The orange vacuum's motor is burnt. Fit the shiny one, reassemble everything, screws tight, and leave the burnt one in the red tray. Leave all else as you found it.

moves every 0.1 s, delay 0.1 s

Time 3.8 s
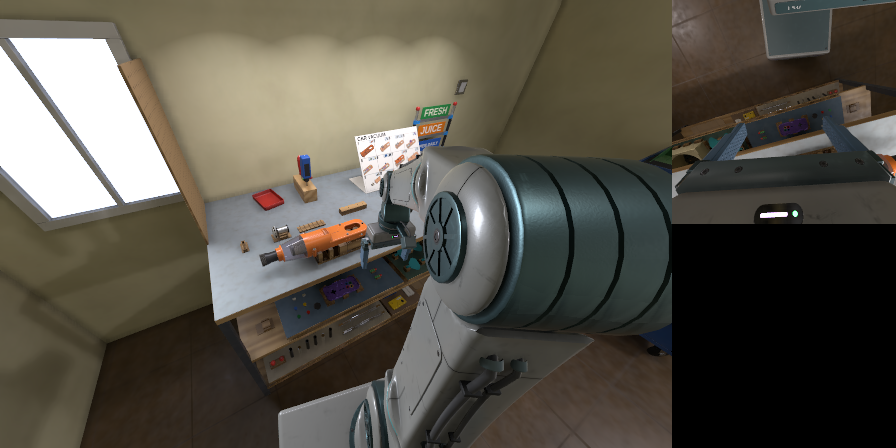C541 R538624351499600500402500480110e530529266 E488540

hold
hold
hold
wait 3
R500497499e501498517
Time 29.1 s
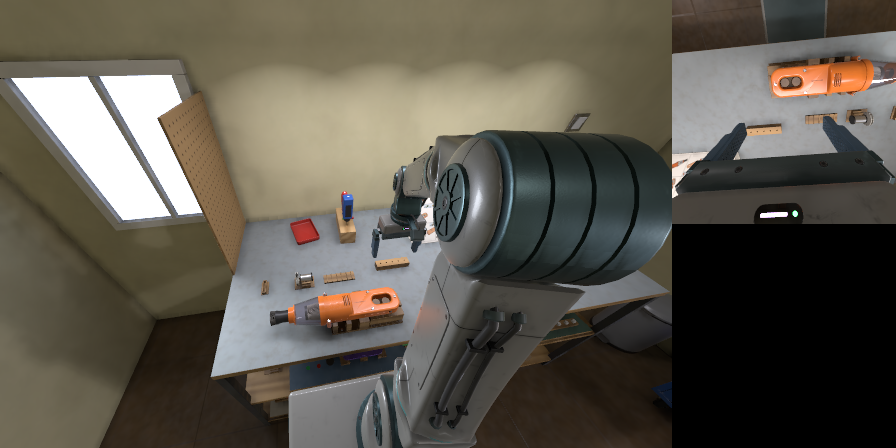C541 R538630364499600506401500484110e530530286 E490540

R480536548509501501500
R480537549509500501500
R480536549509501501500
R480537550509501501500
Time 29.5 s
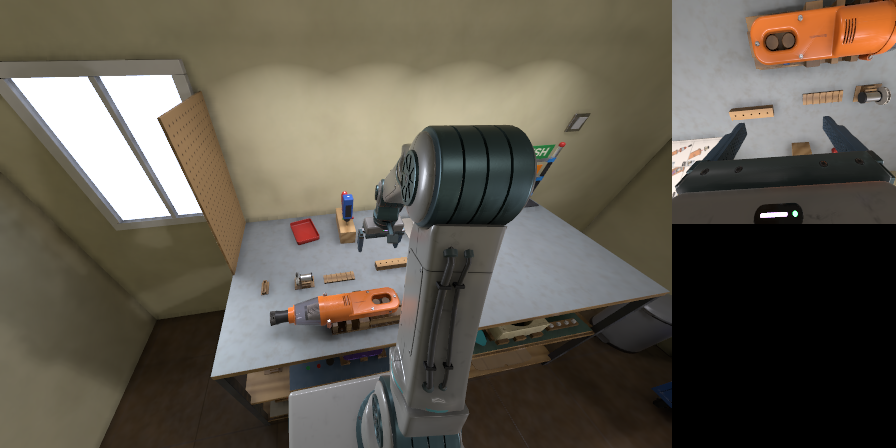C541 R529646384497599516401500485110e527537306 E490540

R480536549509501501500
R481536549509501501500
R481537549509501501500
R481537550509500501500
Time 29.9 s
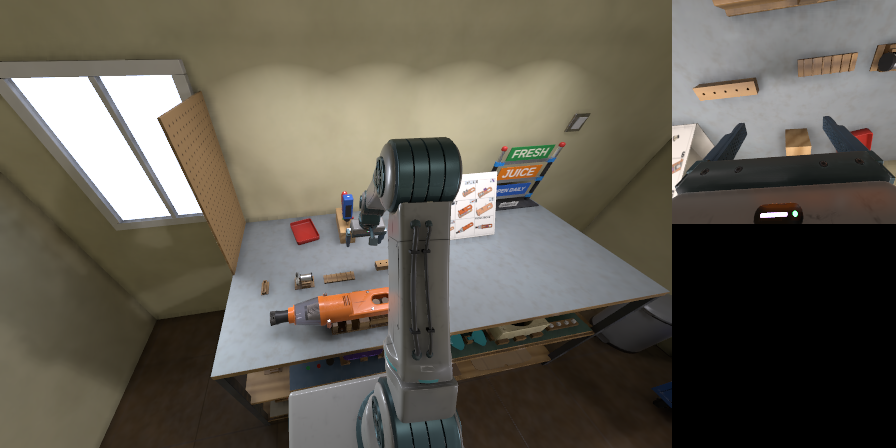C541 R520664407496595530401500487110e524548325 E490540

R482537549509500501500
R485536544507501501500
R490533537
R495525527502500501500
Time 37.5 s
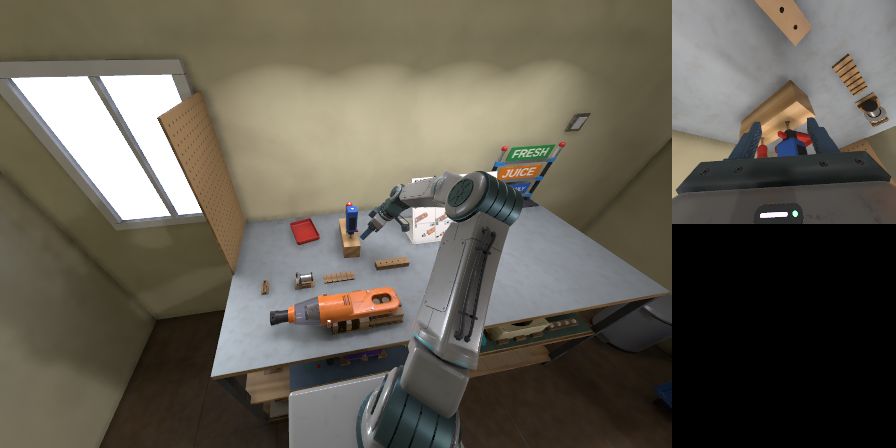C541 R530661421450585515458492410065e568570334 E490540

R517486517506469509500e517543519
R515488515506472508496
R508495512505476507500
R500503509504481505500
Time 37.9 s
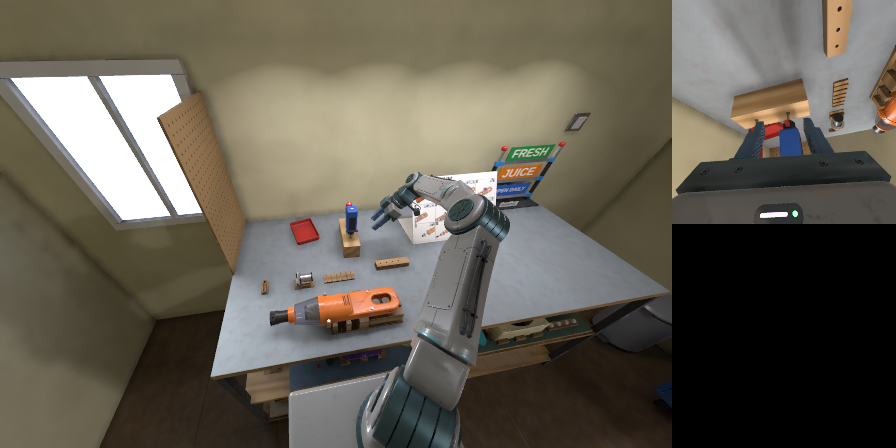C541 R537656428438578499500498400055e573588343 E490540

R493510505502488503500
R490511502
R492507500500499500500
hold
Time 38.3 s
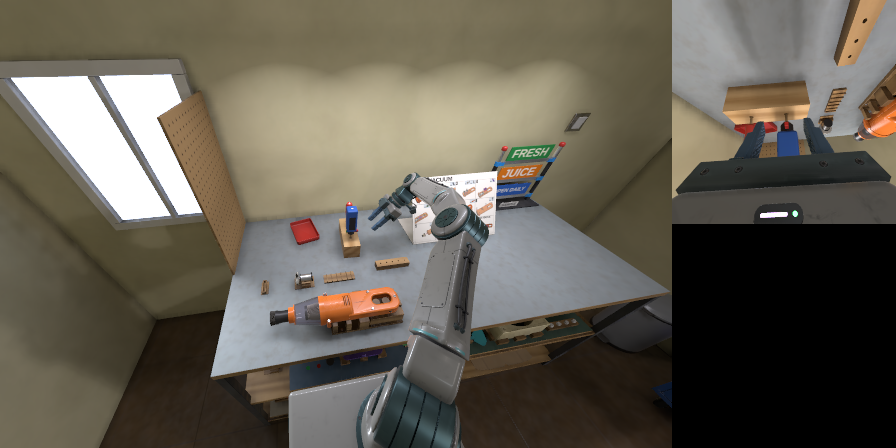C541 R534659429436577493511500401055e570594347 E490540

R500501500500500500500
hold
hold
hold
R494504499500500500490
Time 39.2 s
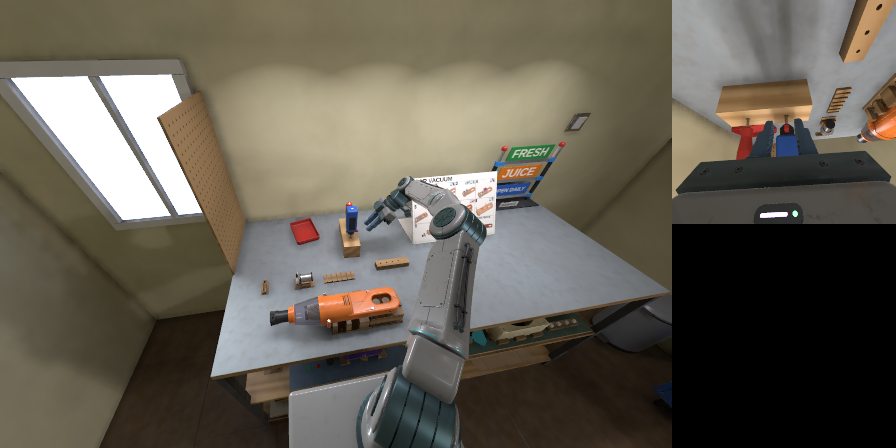C541 R527664428436577493511500401024e569594348 E490540

R484506498
R491502499
hold
hold
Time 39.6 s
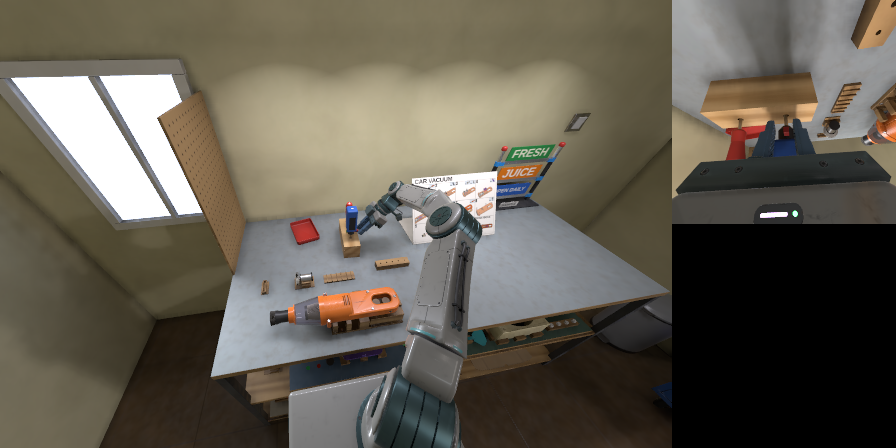C541 R521667428436577493511500401025e567594348 E490540

R501499500500500500475
hold
hold
R500500500
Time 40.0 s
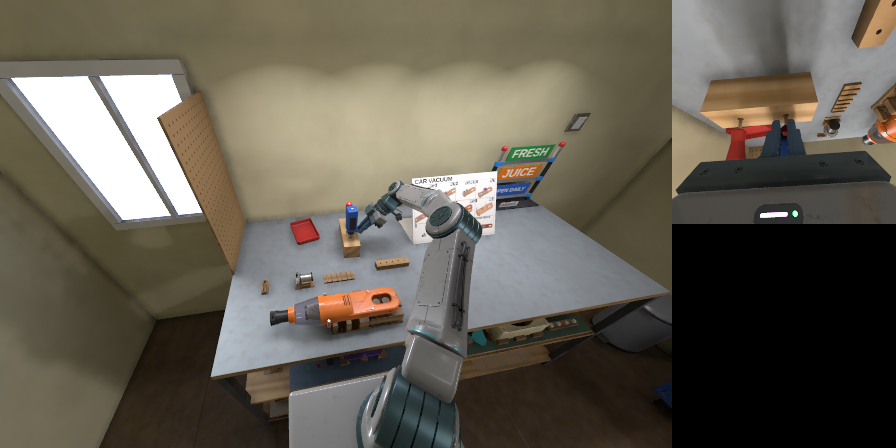C541 R521667428436577493511500401007e567594348 E490540

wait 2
R500501500
R499502500
R498502500
R496502500
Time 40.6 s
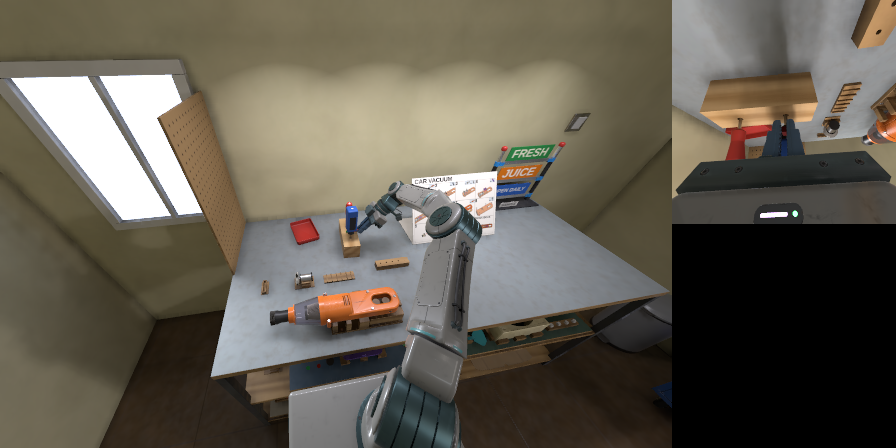C541 R521667428436576493511500401007e567594349 E490540

R495502500
R494502500
R493502500
R493502500
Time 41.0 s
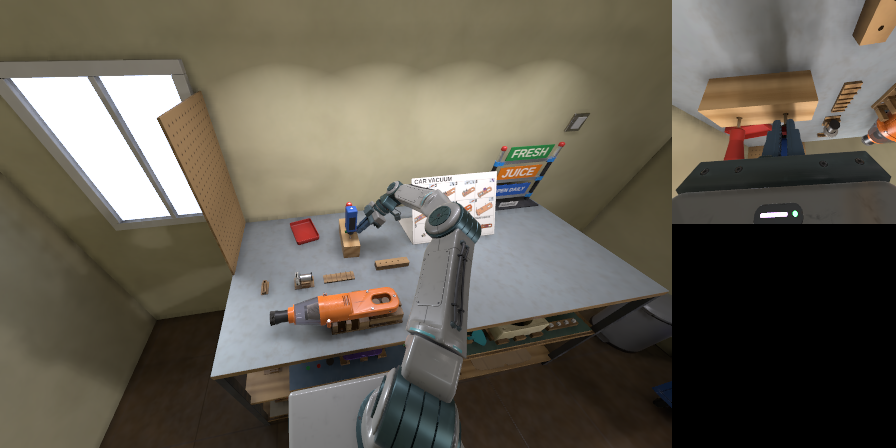C541 R519667427436576492511500401007e567594349 E490540

hold
hold
R498501501500500500515
hold
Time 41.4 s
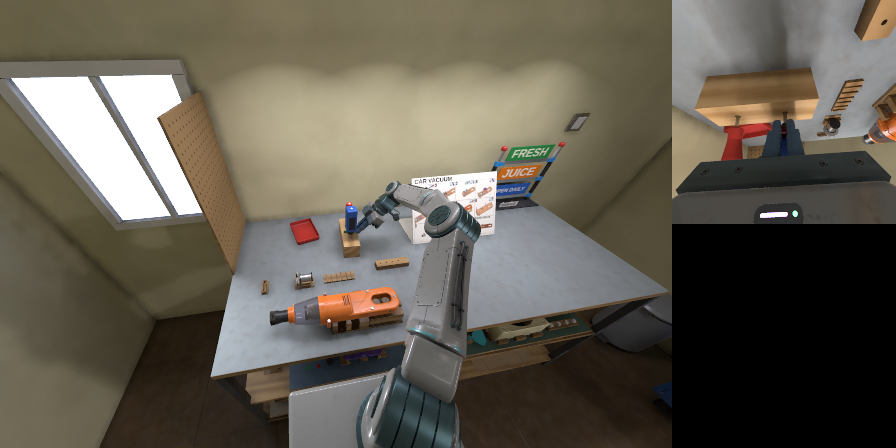C541 R519667427436576492511500401012e567594349 E490540

hold
hold
hold
hold
hold
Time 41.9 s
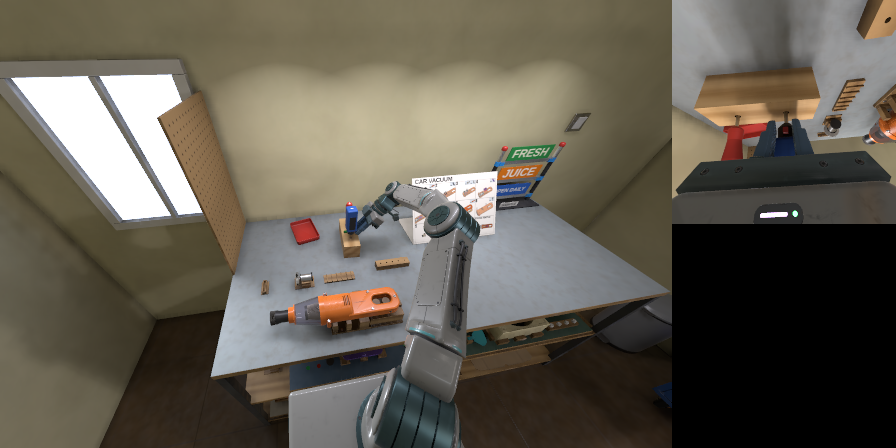C541 R518667427436576492511500401022e566594349 E490540

hold
R506493500501500497530
R511484501501500493540
R510473501502500485540
R505468501503500476516
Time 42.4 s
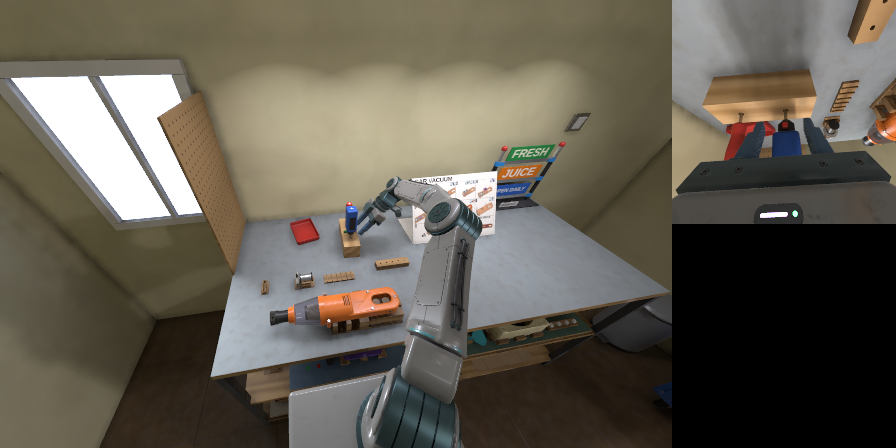C541 R521661427445583494511500401064e563587347 E490540

R499470500503500473500
R494478499503500473500
R487490499503500473500
R480499498503500475500
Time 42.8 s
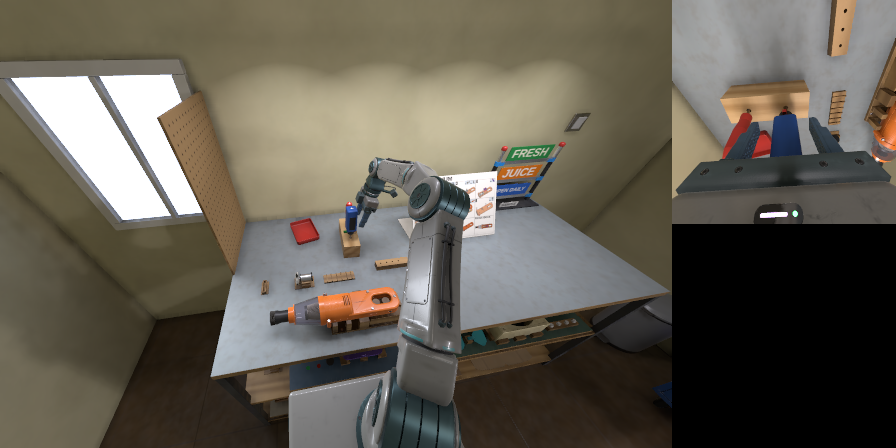C541 R519652427481598498511500401071e546572345 E490540

R482507498502500482500
R490510499501500489500
R497508500501500495500
R499503500501500499460
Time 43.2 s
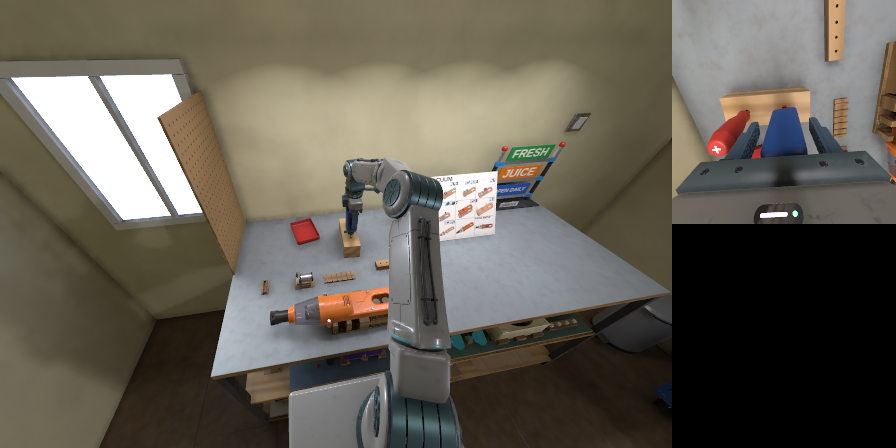C541 R514655427500600500511500401071e536570345 E490540

R500500500500500500460
R500500500500500500460
R500500501500500500490
R500500500500500500490
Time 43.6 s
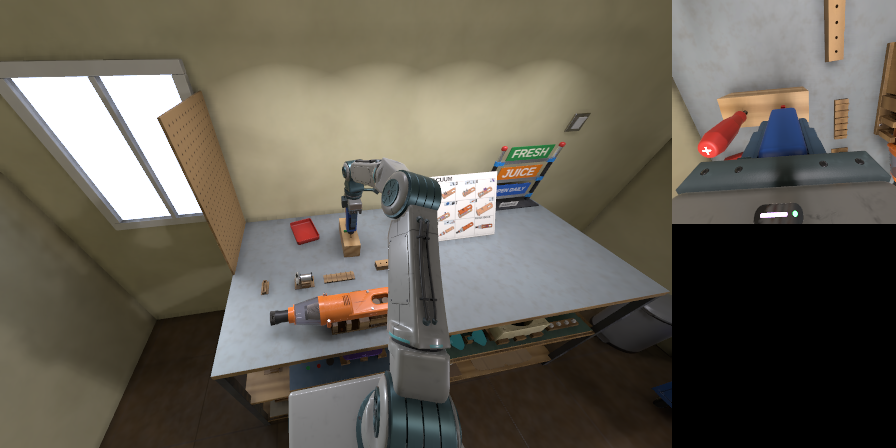C541 R514655427500600500511500401042e536570345 E490540

R500500500500500500490
hold
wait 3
R500491500
R500479500
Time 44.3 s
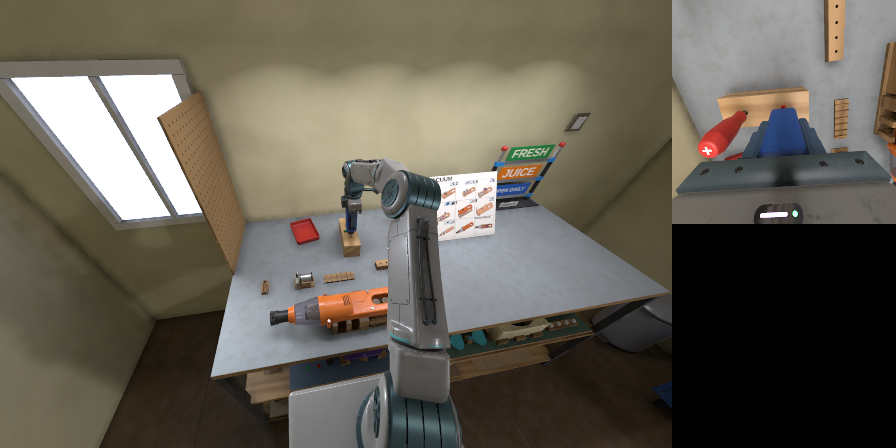C541 R514654426500600500511500401042e536570345 E490540

R500463500
R500452499
R500450493
R502456484
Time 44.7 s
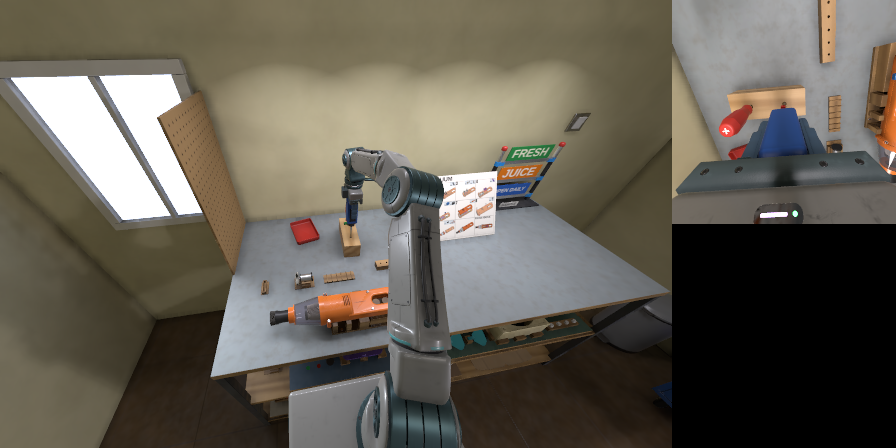C541 R514639426500600500511500401042e535564341 E490540

R505469468
R507481454500499500500
R508487444
R508489440500498501500
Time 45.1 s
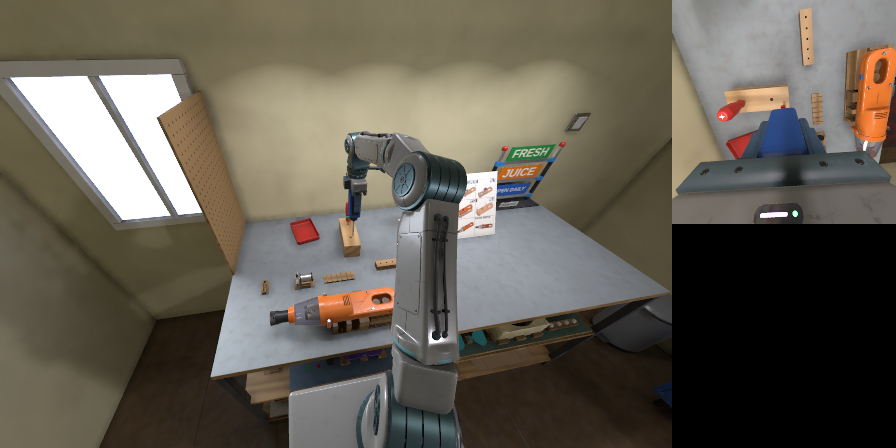C541 R516627408500600501512501401042e538548324 E490540

R508489439
R508488440499499500500
R508488440499499500500
R507489440499498500500
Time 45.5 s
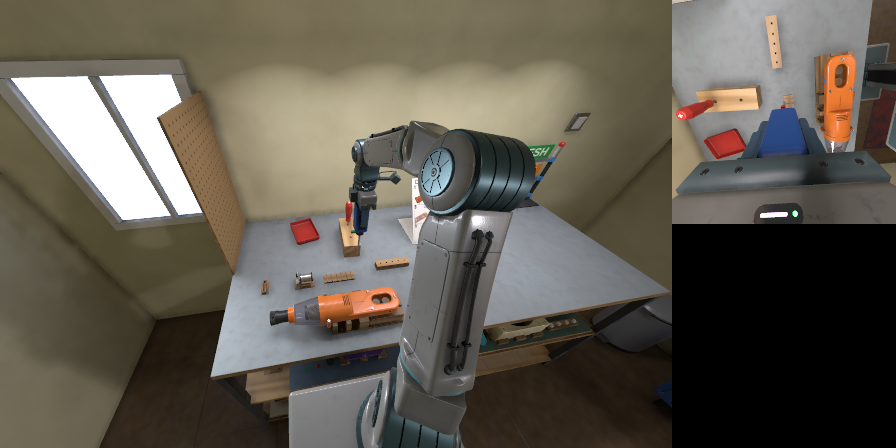C541 R520622382500600501514501401042e537534300 E490540

R507490442
R507493447499499500500
R506506458499499501500
R504519470
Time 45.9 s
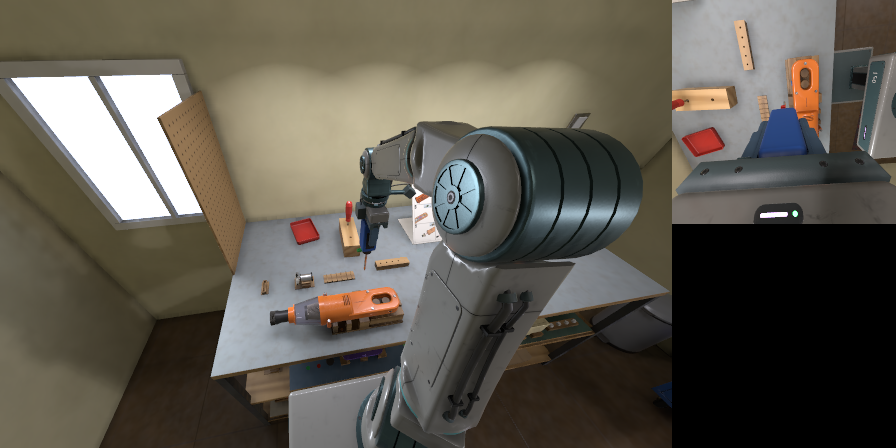C540 R523621360500600501516501401042e530529278 E490540

R502522485
R501518495
R500509499
R500502500
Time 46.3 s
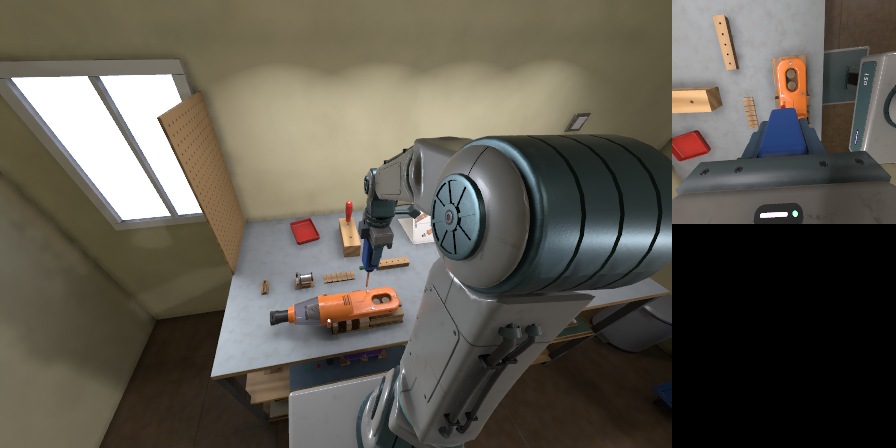C541 R523629356499600500516500401042e529529278 E490540

hold
hold
hold
R502504502
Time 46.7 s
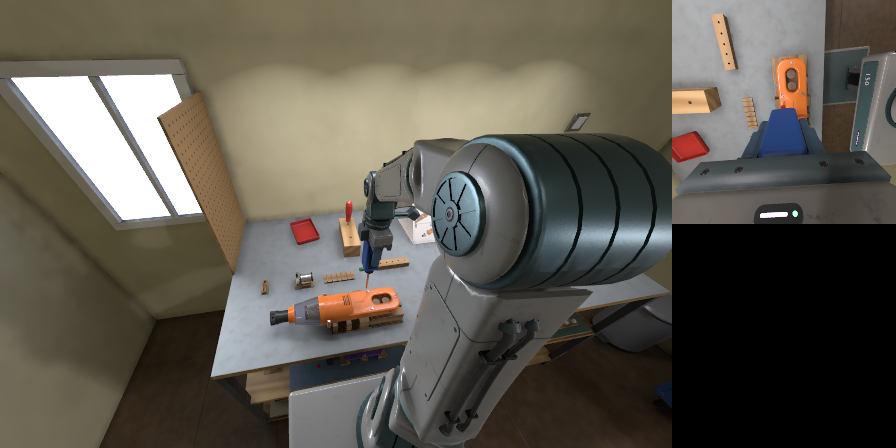C541 R523629356499600500516500401042e529529278 E490540

R504508503
R505510504
R504508503
R503504502
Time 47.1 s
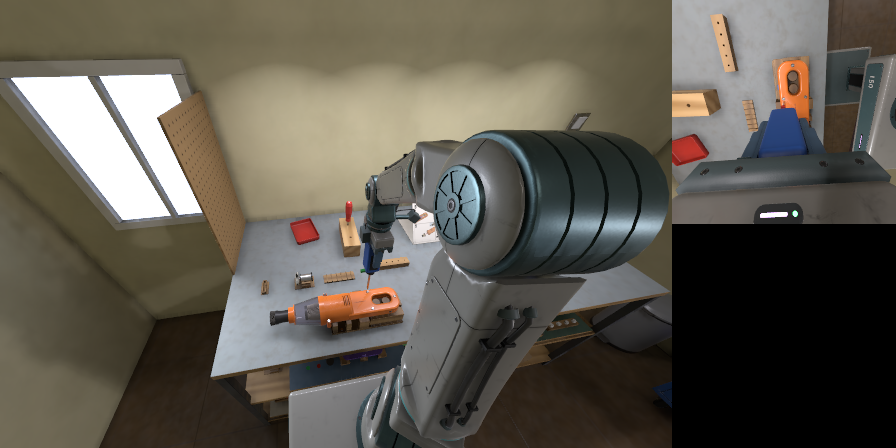C541 R525633357499600500516500401042e531529281 E490540

hold
hold
hold
R500500500
R500503500
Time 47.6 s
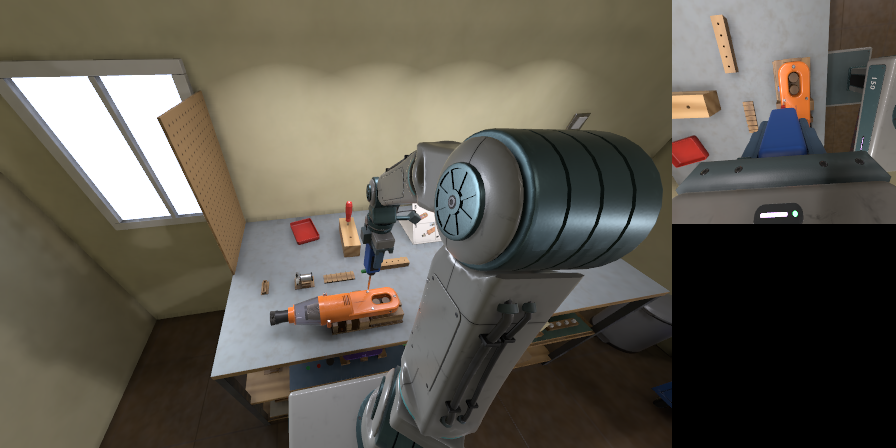C541 R525633358499600500516500401042e532529282 E490540

R500506500
R500506500
R500506499
R500506499
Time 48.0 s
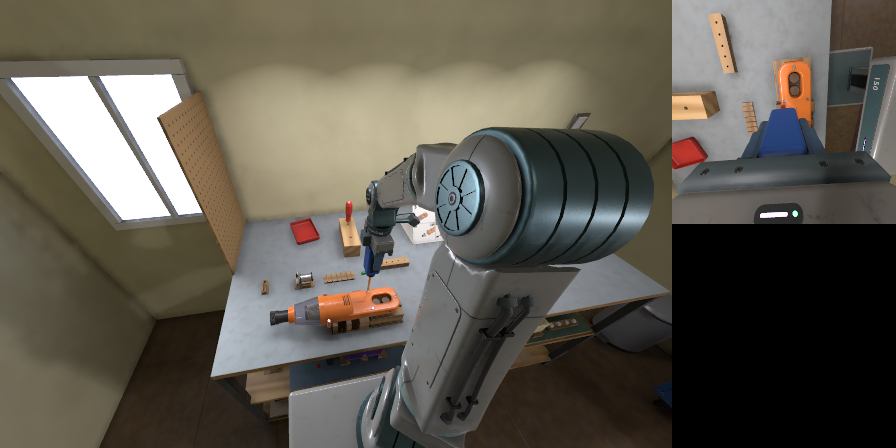C541 R525636357499600500516500401042e532530283 E490540

R500507500
R500507500
hold
hold
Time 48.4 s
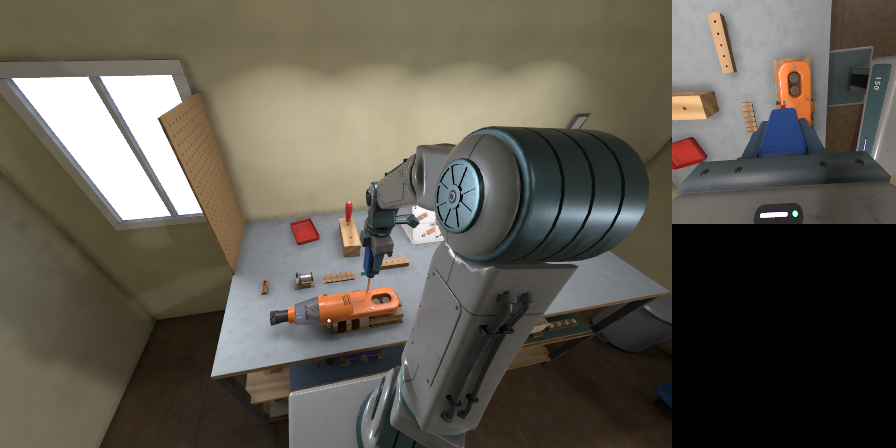C540 R525636358499600500516500401042e533530284 E490540

R500507500500499500500
hold
hold
hold
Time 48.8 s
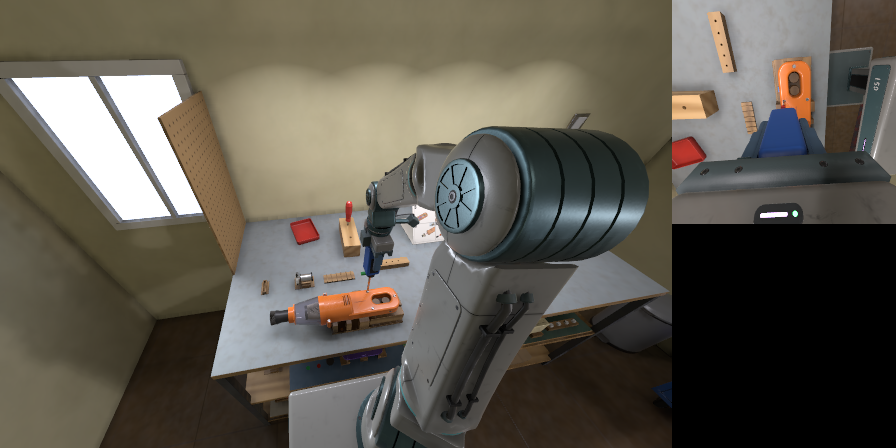C540 R525636358499600500517500401042e532530284 E490540

hold
hold
R500507500
hold
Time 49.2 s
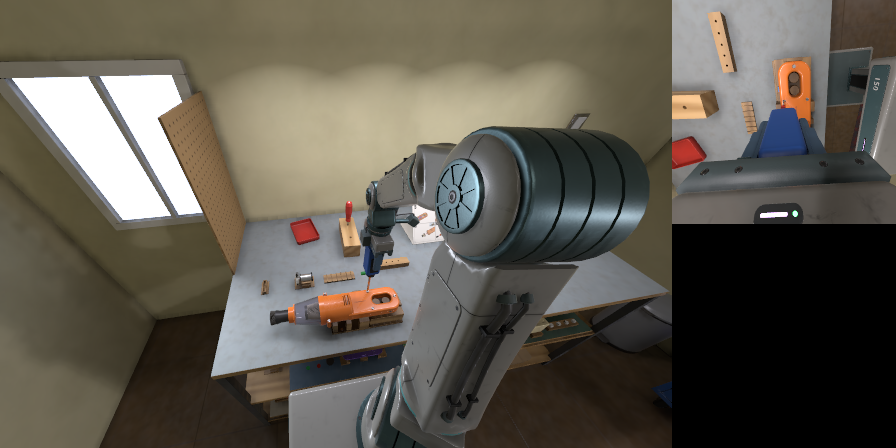C540 R525636358499600500517500401042e532530284 E490540

R500507500
hold
R500507500
hold
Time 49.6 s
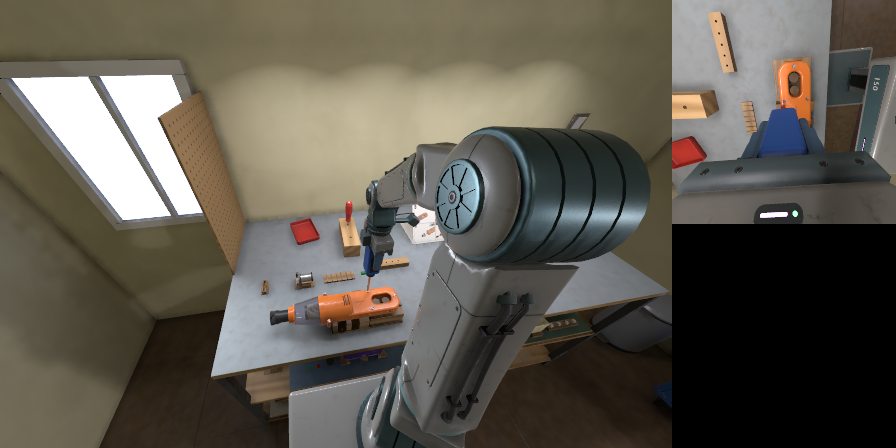C540 R525635358499600500517500401042e532530284 E490540

R500507500
hold
R500507500
R500507500
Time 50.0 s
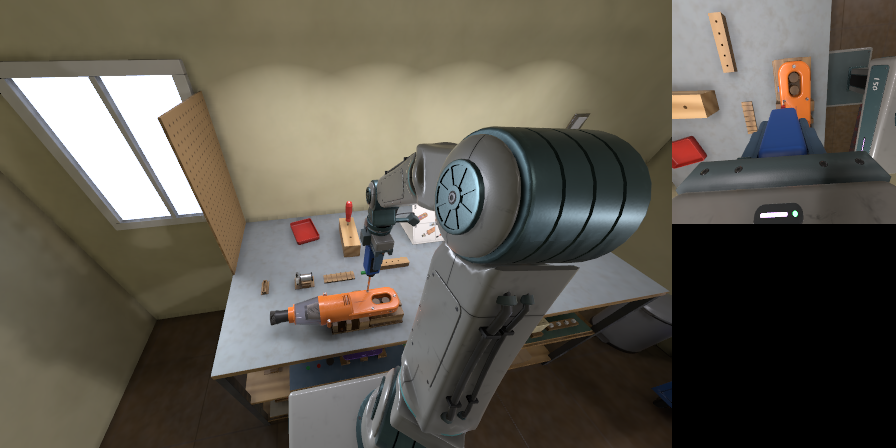C540 R525635358499600500517500401042e532530284 E490540

hold
R500507500
R500507500
R500507500
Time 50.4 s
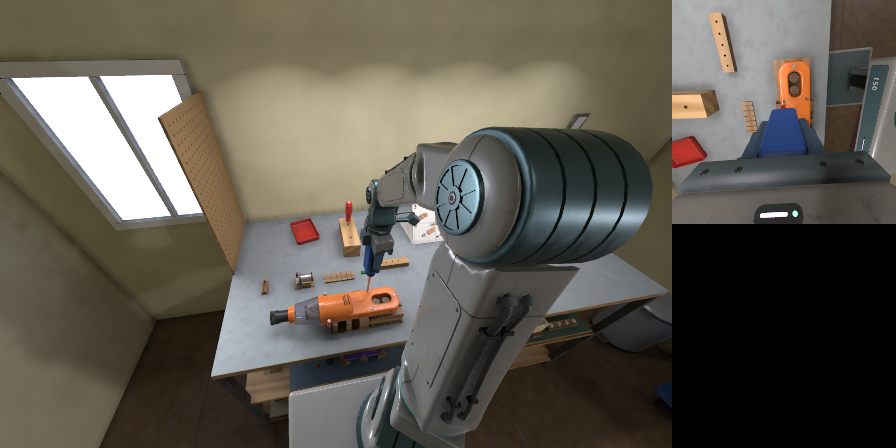C540 R525635358499600500517500401042e532530284 E490540

hold
hold
R500507500
hold
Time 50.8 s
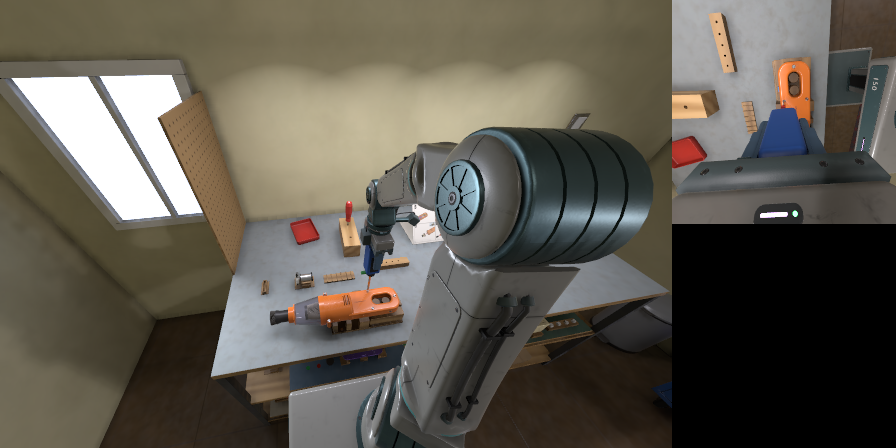C540 R525635358499600500517500401042e532530283 E490540

hold
hold
hold
hold
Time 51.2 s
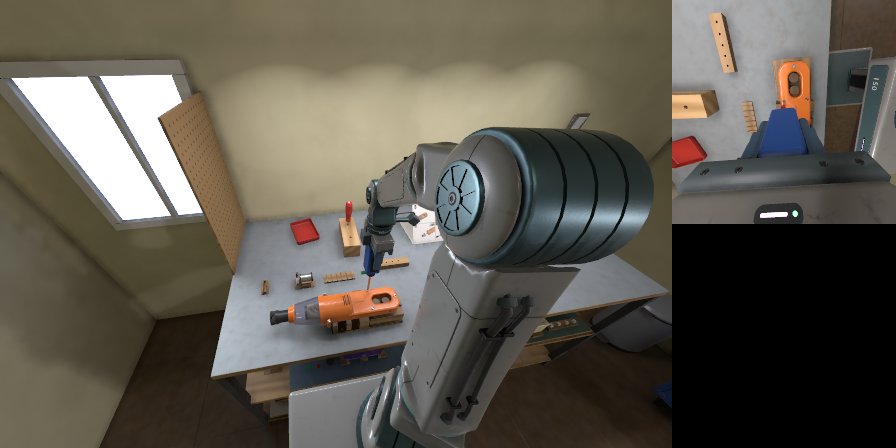C540 R525635358499600500517500401042e532530283 E490540

hold
hold
hold
hold
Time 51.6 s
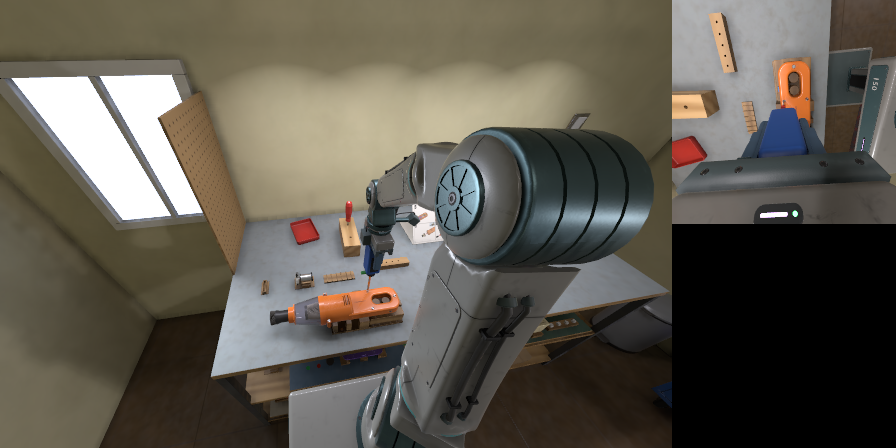C540 R525635358499600500517500401042e532530283 E490540

R500502500
R500497500
R500493500
R499488500
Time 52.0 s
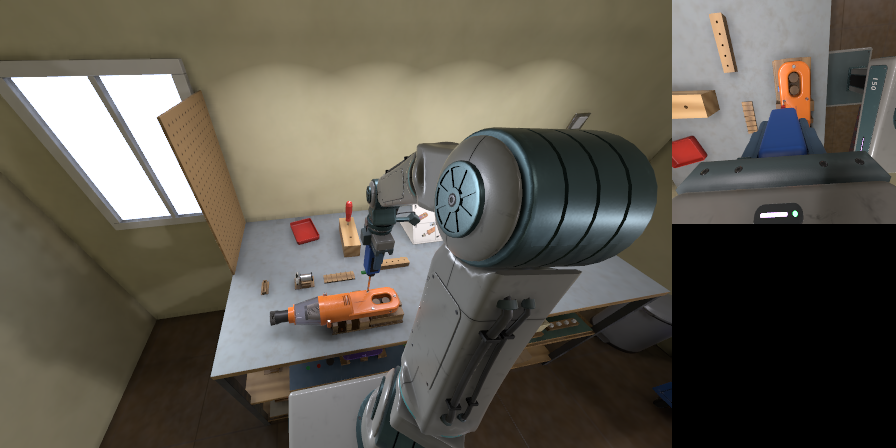C541 R525633358499600500517500401042e532529282 E490540

R498484500
R494481500499498499500
R481485500499493499500
R466491502498488499500
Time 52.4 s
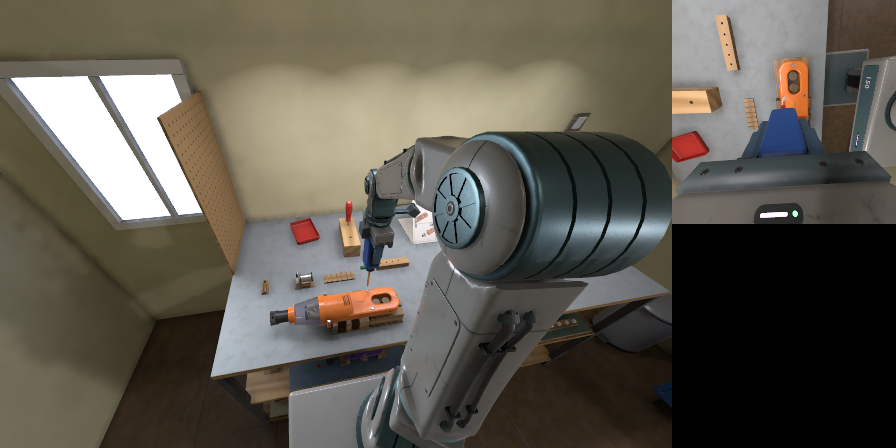C541 R519627358500600499524499403042e530529279 E490540

R453495503497484499500
R445497503496481498500
R443498503496480498500
R445499503497480499500
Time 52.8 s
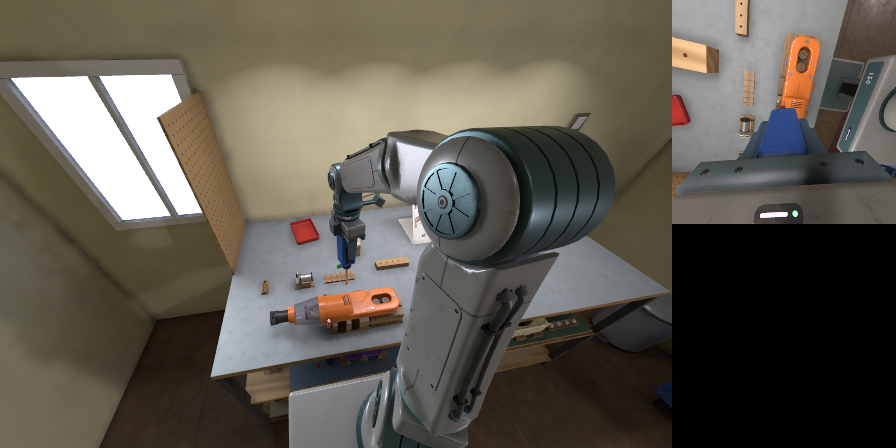C541 R499626358504600494547493412042e529531288 E490540

R456504502497484500500
R468510500498488500500
R484514500499494500500
R495514499500498500500
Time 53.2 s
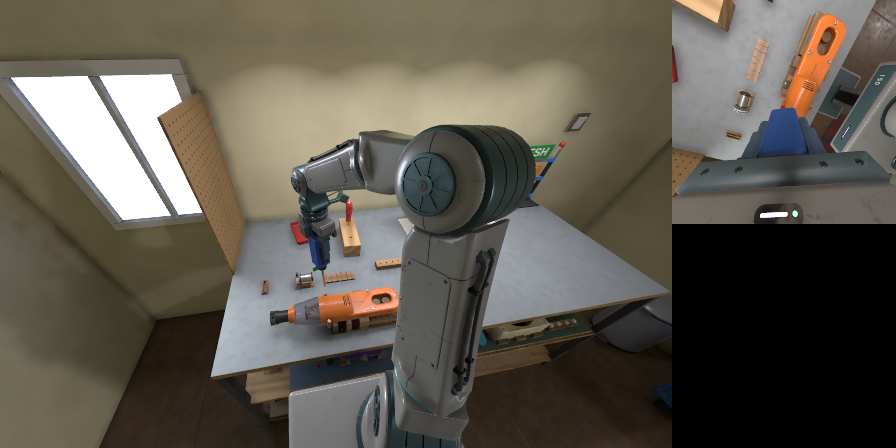C541 R485630359506599492562490422042e528534298 E490540

R501509499
hold
R500499500
hold
hold
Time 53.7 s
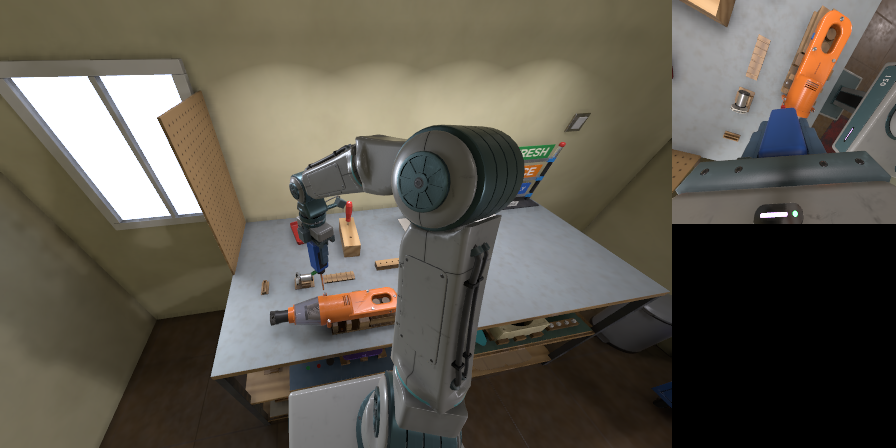C541 R485632359506600492562490422042e528534299 E490540

R500500500
R501502500
R502503499
R502504499
R502504499
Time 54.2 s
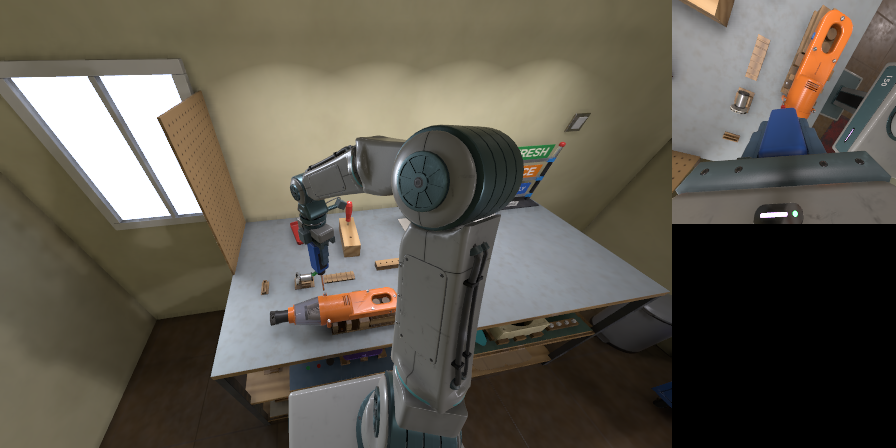C541 R485634358506600492562490422042e528534300 E490540

R502504500
R501503500
R500502500
R500501500
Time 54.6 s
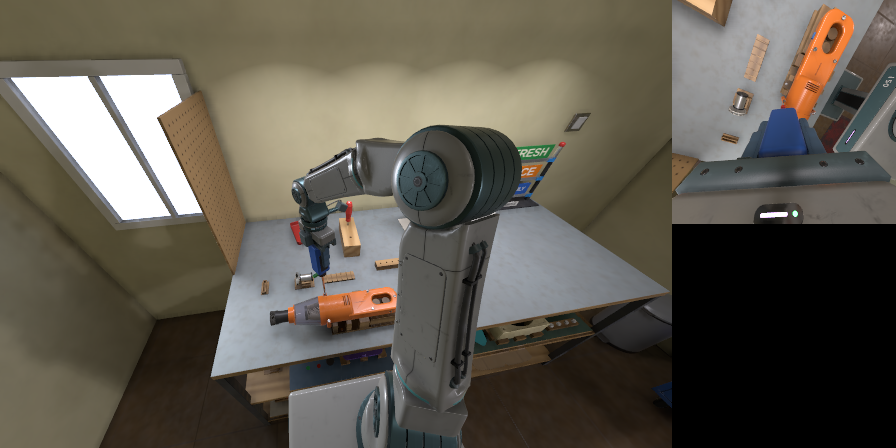C541 R485635358506600492562490422042e528534300 E490540

R500501500
hold
R500501499
hold
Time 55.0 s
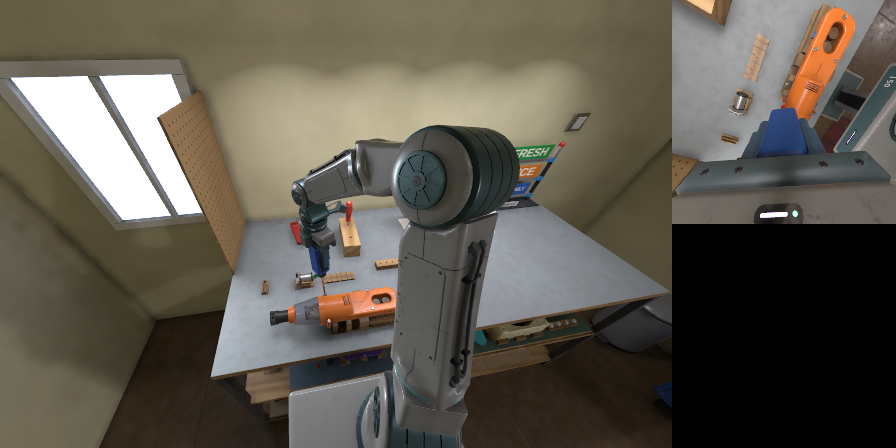C541 R485636358506600492562490422042e528535301 E490540

R501501500
hold
hold
R500499499
